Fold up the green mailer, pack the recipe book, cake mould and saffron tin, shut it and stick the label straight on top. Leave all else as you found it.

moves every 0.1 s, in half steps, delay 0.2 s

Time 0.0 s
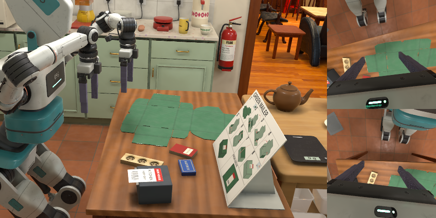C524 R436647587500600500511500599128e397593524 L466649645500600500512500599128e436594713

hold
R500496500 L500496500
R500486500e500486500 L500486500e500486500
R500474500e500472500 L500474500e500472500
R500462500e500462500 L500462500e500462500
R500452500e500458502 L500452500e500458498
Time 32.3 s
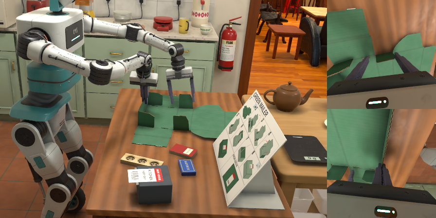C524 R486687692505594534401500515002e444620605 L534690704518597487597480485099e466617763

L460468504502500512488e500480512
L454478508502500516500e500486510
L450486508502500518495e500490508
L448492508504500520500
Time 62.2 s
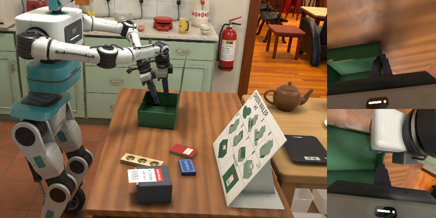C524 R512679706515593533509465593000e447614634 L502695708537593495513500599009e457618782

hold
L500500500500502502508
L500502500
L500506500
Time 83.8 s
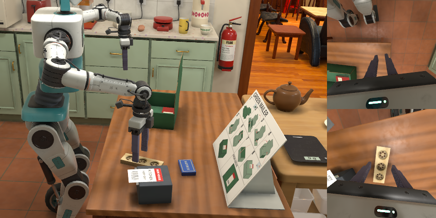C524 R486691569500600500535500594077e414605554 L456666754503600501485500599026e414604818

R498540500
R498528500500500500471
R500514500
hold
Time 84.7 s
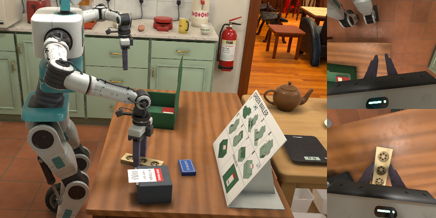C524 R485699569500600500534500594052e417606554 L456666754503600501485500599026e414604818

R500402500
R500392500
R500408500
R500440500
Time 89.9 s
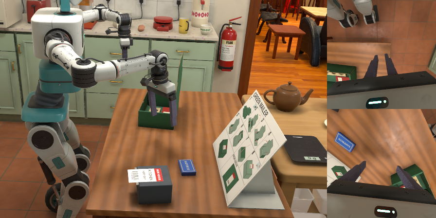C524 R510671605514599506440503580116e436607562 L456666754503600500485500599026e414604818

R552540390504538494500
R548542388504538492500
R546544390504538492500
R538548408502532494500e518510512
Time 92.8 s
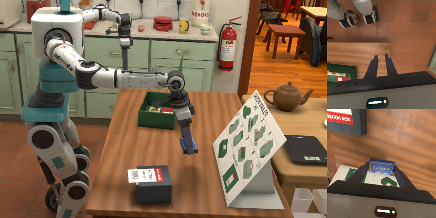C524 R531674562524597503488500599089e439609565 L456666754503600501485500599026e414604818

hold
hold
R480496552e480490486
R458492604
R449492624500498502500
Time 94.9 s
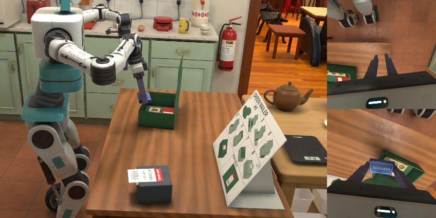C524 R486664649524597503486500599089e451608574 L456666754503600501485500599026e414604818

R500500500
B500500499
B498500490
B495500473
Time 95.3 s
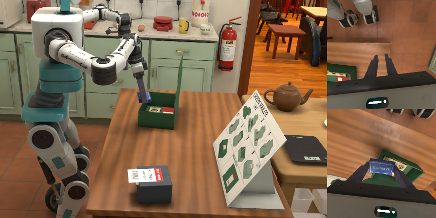C524 R486664649524597504486500599089e451608574 L456666754503600500485500599026e414604818

B492500456
R498498496 L500498496 B490501444
B489501440
B490500442
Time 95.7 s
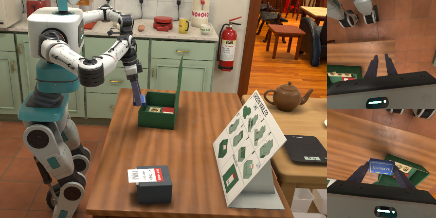C524 R479664638524597501495500600089e441608569 L459666746503600500495500600026e422604814

B492500452
B494500467
L500502502 B497500486
R502500504 L500502504
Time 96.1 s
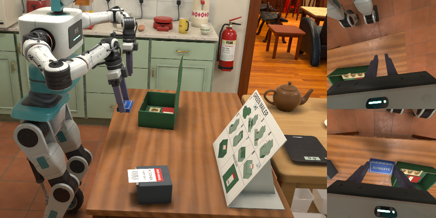C524 R465664621524597498512499599089e415608559 L464666731503600500511500599026e439604804

hold
hold
hold
hold
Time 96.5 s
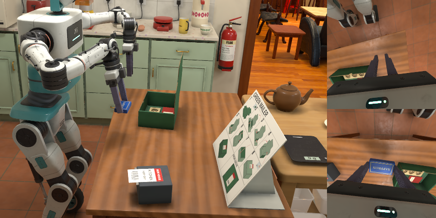C524 R465664621524597497513500599089e412608558 L464666730503600500512500599026e441604802

hold
R544516526
R586530554
R598532574
R590524584
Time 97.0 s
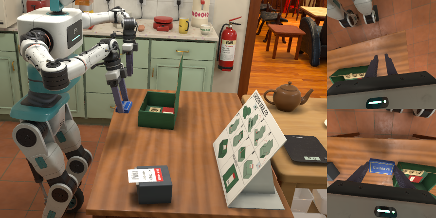C524 R468665623524597498513499599089e415609560 L464666730504600500512500599026e441604802

R578514596
R570508604e576500600
R568506608e566492602
R568504610500500496500
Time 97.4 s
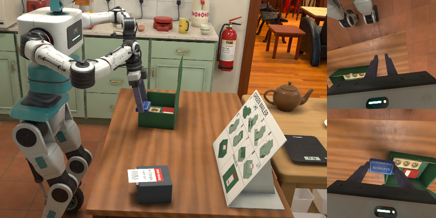C524 R487671641523597497513500599089e434613578 L464666730504600500512500599026e441604802

R566502610
R566502610
R566504610
R562508602
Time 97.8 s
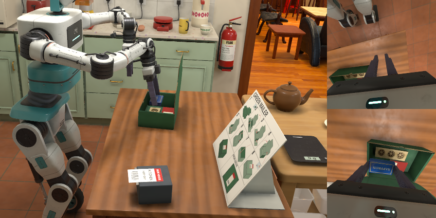C524 R502672664523597496513501599089e447612603 L464666730504600500512500599026e441604802

R542534564
R520562522
R510578500e494534506
R508576498e494530508
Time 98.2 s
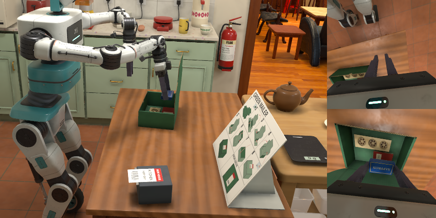C524 R514676684523597496513501599089e450613628 L464666730503600500512500599026e441604802

R506558500
R502540500500502500510
R500522500500502500509
hold
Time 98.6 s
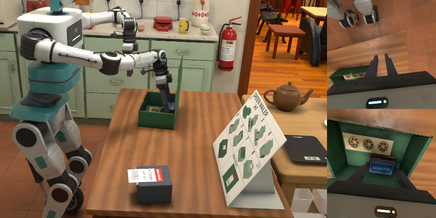C524 R515691684524597497513500599089e449619631 L464666730503600500512500599026e441604802

hold
R498492500
R496458500
R494422502
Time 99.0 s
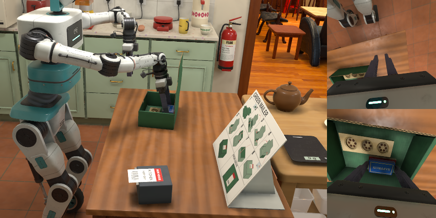C524 R515694684524597497514500599099e449621631 L464666730503600500512500599026e441604802

R492404502
R490406494500496500500e508452478
R482424460500476500500e504462432
R474442422500456500477e492480384 L508496498500506498500
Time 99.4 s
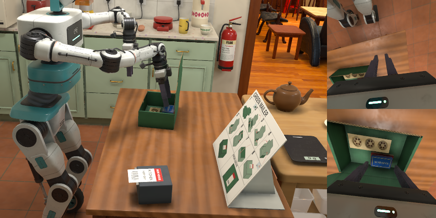C524 R514680684524597497514500599098e450615629 L464666730503600500512500599026e441604803

R468450404502448500500e479484368 L546480492496530494500
R466450404500446500487 L590464486492556488515
R466450406500444500500 L608458486490568484500
R468450404500444500489 L610456484490572482522
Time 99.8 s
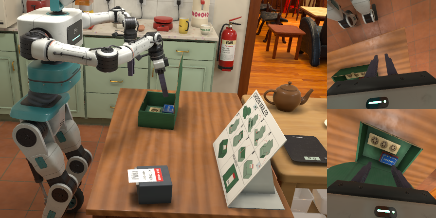C524 R509665670525597504487499599075e449608607 L468664729505600498522501598026e441603802

R468452402500444500500 L608454484490572482500
R476454406500442498500 L606456484488572482524
R498460416500436492500 L604462488490570480500e518492478
R522470426500434486500 L600468490490570478500
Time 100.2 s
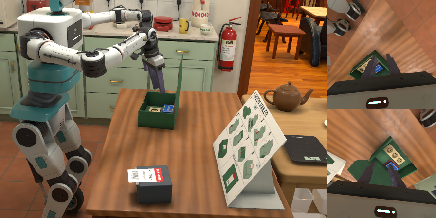C524 R502654650523596514447500585053e439606584 L492655726512598485568503573047e444602799

R542478436502434484500 L596474494490570478500
R554484446502436482500 L592478498490570478503
R552488454502442480500e504494502 L582482498492562480500
R542490462502450482500 L566486498494552484500
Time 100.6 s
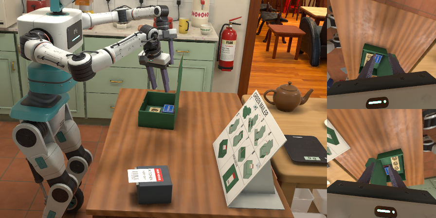C524 R505646633522594526414506550053e432605574 L514647724514594470596495528051e450602793

R526492474502468488500 L544490498496534488500
R514498488500482494500 L524496498498518492500
R506498496 L510498500
L502498500500502498500
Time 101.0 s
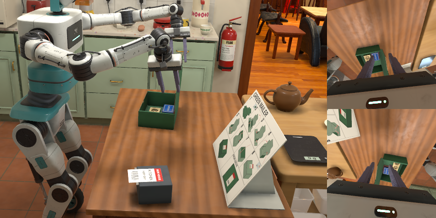C524 R515644625521591536403516517053e433605575 L528644724510591460598485490054e456602783

hold
hold
R506534512502498510500 L498534488500498510500
R512564526502498518487 L496566476502496518486
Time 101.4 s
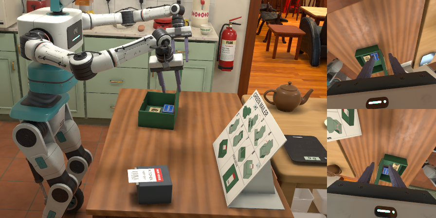C524 R515644624521591537402517513053e433605576 L529644724510591459598483486054e456602783

R514576532502498514500 L500578470502498514500
R510564526500500506460 L500564474502498506460e506522482
R504536514500500500460 L498536484500500502460e502508492
R502510506500500498468 L500510494500500500460e500500498
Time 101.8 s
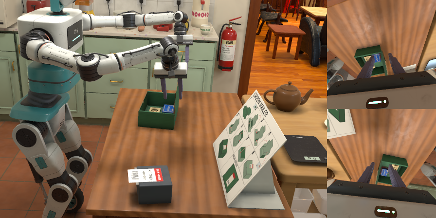C524 R517655629512592538401508512053e438608583 L529655720503592460599492488054e459606777

R500502500 L500500500500500498472
hold
L500500500500500500500
R498500500500504500500 L500500500500496500500
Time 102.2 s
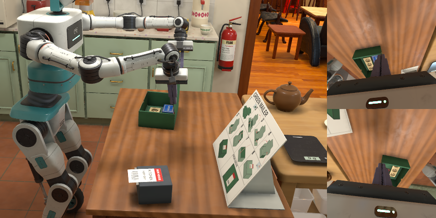C524 R518660631512592538401508512002e439610584 L529660718502592460599492488003e460607776

R488500502502524500500 L490500502498476500500
R478502506502546500500 L478500500496454500500
R470502512504560500500 L468502498496440502500
R466502516506568504500e464502458 L464500492496432504500
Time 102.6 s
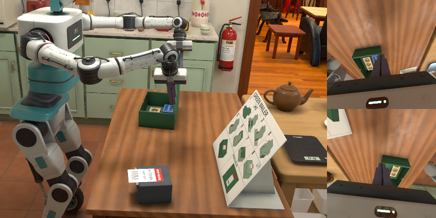C524 R517660631515591537402508520002e437611581 L528660718505592460600492495002e458607779

R470502522506572506500 L466500486496428506500
R474500526504572508500 L468500480496426508500
R478500530504572508500 L472500476496426506500e500484502
R482500534504574504500 L474500472498428504500e510484488
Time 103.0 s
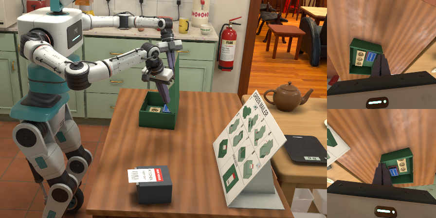C524 R510660634532590529424506565002e429613572 L521660716523590464590494544002e451609791

R484502536502574502500 L476500468496428502500
R486502538502572498500 L478502466496428498500
R490504536504568496500 L480502466494432496500
R492506534504560492500 L482506470494440492500
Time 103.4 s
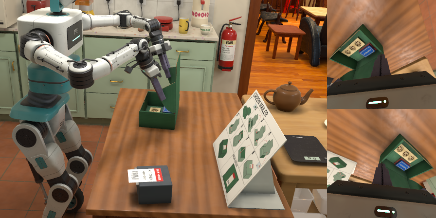C524 R506660641542590511470502595002e432612575 L515660711537590479552498585002e452606789

R488514524502540482500 L484512480494460482500
R482520512498518472500e498518504 L482518492494482472500
R478528504496506464500e484524484 L478526500494494464500
R478532502494502460500 L476532504494498460500
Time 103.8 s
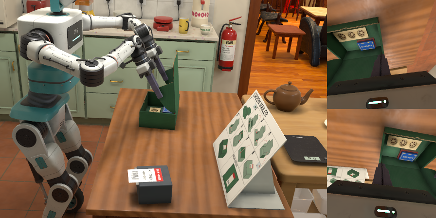C524 R504661648551586493513500599002e439615585 L511662704551586495511500599002e457608781

R480534502494500460500 L480534504496500458500
R484532502494500462500 L484532504496500462500
R488528500494500468500 L488528502498502468500
R492522500494498474500 L492522502500502474528
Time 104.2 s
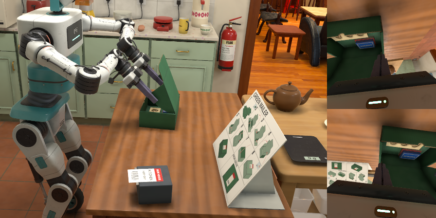C524 R499668649574566490515498599002e435622582 L506668705574566492509502600002e454617785

R496514500496498486500 L496514502500502486500
L500504500500500496500
Le506492496
hold
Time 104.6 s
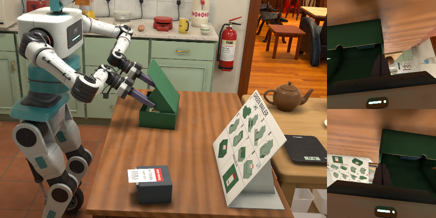C524 R497673649586550489514499599002e432630582 L504673705586550490511501599002e451625786

hold
L496500502500500504500
L480496504502502514500
L462492506506502526500
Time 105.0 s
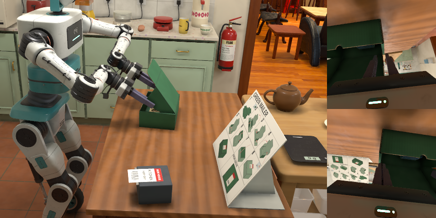C524 R497673649586550489514499599002e432630582 L504673705586550490511501599030e452624785

L450486510506502534500
L444474514508504538500
L446444506524522532500
L450416494540544526521e516410494
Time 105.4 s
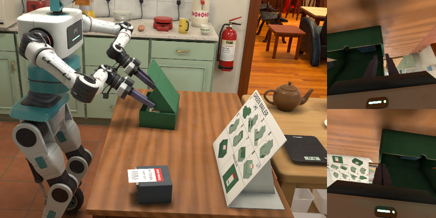C524 R497673649586550489514499599002e432630582 L497671706576564491512500599030e452620787

Re502494502 L460402484548554520500e522402476
L472400474548556514500e524408460
L486402458544560510500
L500402446542562506500
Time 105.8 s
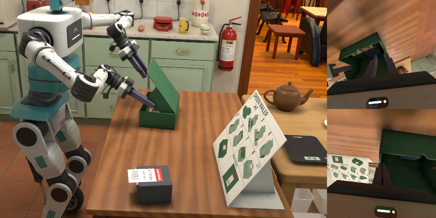C524 R497673649586550489514499599002e432629582 L486654706559580492539480590030e454602786

L512412440542564504500
L524426432540564502500
L548454422538564502500
L566486416536562502500
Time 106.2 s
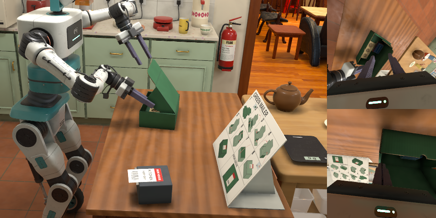C524 R497673649586550489514499599002e432629582 L485634695551586493575459552051e459586773

L570524422530554504500
L564546436522544504500
L540536464512526500500
hold
